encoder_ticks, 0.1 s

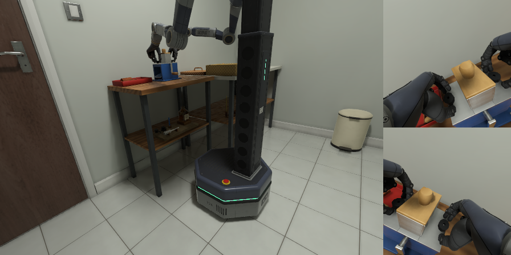R joints 32 38 -67 82 20 -56 45, 588 -75 945, 7 26 -96, 100 -2 7, 38, tips 14 19 124, 24 72 125, 6 73 125, -10 41 66, -21 39 60. L joints 8 26 -28 81 9 -61 26, 589 66 946, 7 -26 -96, -100 -2 -7, 36, tips 15 -21 124, 24 -72 125, 6 -73 125, -10 -41 66, -22 -39 59. Torso joints 702. Base. Camera -515 917 950, 64 -68 -37, -74 -67 -6
2410,2485,1280,2975,2276,1409,2556,38,14,19,124,24,72,125,6,73,125,-10,41,66,-21,39,60,2138,2338,1734,2972,2149,1358,2345,36,15,-21,124,24,-72,125,6,-73,125,-10,-41,66,-22,-39,59,702,0,0,2048

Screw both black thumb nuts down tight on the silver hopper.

2402,2486,1282,2974,2273,1407,2562,36,15,21,124,24,72,125,6,73,125,-10,41,65,-21,39,60,2138,2337,1734,2972,2149,1359,2345,37,16,-21,125,24,-72,125,6,-73,125,-10,-41,66,-21,-40,59,703,0,0,2048
